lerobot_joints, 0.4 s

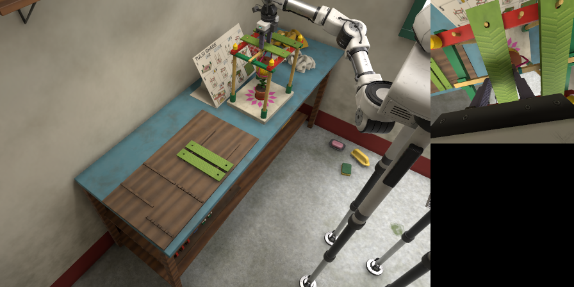R joints 57 107 -88 63 -76 99 11, 812 -259 370, 0 0 -100, -7 -100 0, 49. Torso joints 686. Base. Camera 229 929 1189, 38 -52 -76, -81 -59 -1
{"j1.pos": 57.1, "j2.pos": 106.6, "j3.pos": -88.4, "j4.pos": 63.3, "j5.pos": -75.9, "j6.pos": 98.8, "j7.pos": 11.4, "grip.pos": 45, "t1.pos": 686.1, "forward.pos": 0.0, "left.pos": 0.0, "turn_left.pos": 0.0}

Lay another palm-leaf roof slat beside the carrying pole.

{"j1.pos": 57.3, "j2.pos": 106.1, "j3.pos": -88.7, "j4.pos": 63.7, "j5.pos": -76.1, "j6.pos": 98.3, "j7.pos": 11.6, "grip.pos": 35, "t1.pos": 686.0, "forward.pos": 0.1, "left.pos": 0.1, "turn_left.pos": 0.0}
